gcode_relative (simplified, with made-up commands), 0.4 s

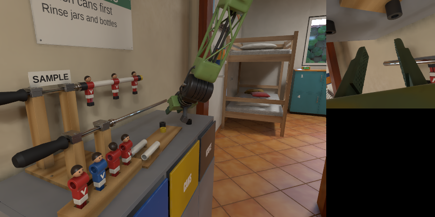R 1031 -64 989, 65 -53 -55, 64 77 0, 46. Camera 663 736 1220, 45 -86 -24, -89 -46 -1

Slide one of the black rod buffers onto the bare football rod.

G91 G1 X21.3 Y11.8 Z-15.8
